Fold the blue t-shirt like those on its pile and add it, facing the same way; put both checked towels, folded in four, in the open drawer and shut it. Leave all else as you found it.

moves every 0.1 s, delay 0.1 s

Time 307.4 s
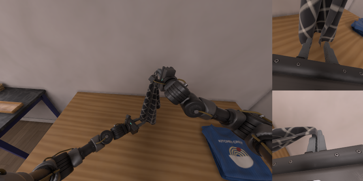C541 R530574377487514598510402515002e607590301 L511674362573534559563499422035e415638280 E507541

L513504506
L511505504
L507503502
hold
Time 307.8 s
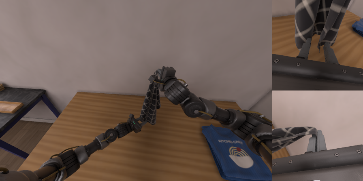C541 R530574377487514598510402515002e607590301 L516676365573535559563499422035e421638281 E507541

hold
hold
hold
hold
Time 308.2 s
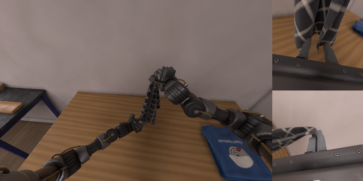C541 R531574377487514598510402515002e607590301 L516676365573535559563499422035e421638281 E507541

hold
hold
hold
L499500500
hold
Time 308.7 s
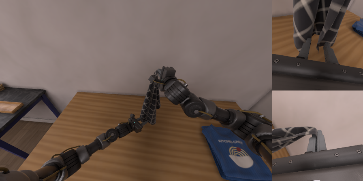C541 R531574377487514598510402515002e607590301 L516676365573535559563499422035e421638282 E507541

hold
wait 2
L502500500500500500465
L503500500
L503500500e500498503
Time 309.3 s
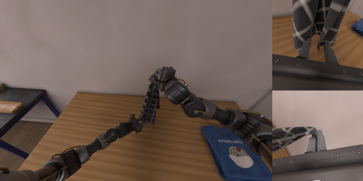C541 R531574377487514598510402515002e607590301 L517677365573535559563499422021e421638282 E507541

hold
hold
hold
hold
hold
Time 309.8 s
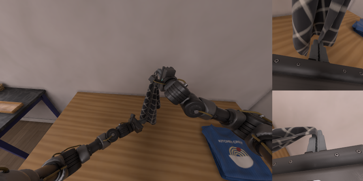C541 R531574377487514598510402515002e607590301 L517677365573535559563499422002e421637282 E507541

L490497500502497504500
R501500499499500500500 L481495500504493508500
R501501499498500500500 L477493501505491510500
L476491501505491510500
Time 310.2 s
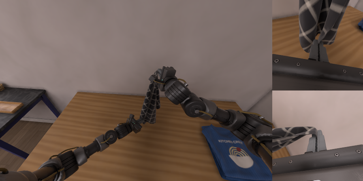C541 R531575377487516598510402517002e606593299 L509674365562539568570511429002e417638279 E507541

R501500499499501500500 L476491501505492510500
R502501499498501500500 L476491503505492510500
R502502499 L476490504505491510500
R503503498499500500500 L474489504506491510500
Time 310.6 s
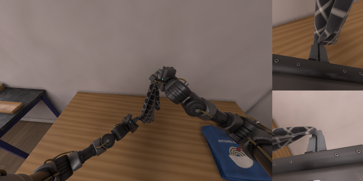C541 R532575377488517598511402519002e605597298 L498670366547542577575527440002e413639275 E507541

R503501498499500500500 L474488503506491510500
R502503498498500500500 L474487502505491510500
R502502498498501500500 L473486503505491510500
R502503498 L473486504505492510500
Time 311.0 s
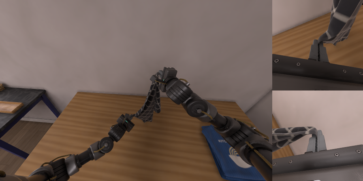C541 R533576376488520597511403521002e602602296 L486664368531542586576543452002e411639272 E507541

R502503498497500500500 L473486504503496512500e487495504
R503506498495500500500 L472486503501501514500
R503512498494501501500 L471485504500503514500
R504511498495502500500 L469484505499503514500
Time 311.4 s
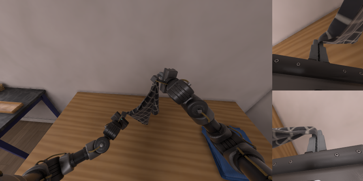C541 R534580375488527596512405528002e591615292 L474658369522546586565558452002e403636275 E507541

R504516496494502500500 L469483505499504514500
R506516496495501500500 L470481506500504514500
R505519496494501500500 L471480506500503515500
R505519496494501500500 L471480506499503515500
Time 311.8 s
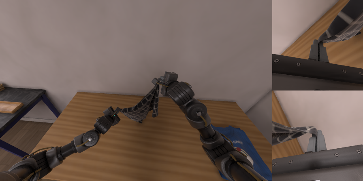C541 R536586374490534594512407535002e584622287 L462650371517550585550570449002e391628279 E507541

R503520496494501500500 L471480506499503514500
R503521496494501500500 L472480506499504514500
R504523496494502500500 L476479505499505514500
R503526495493502500500 L479480504498505514500
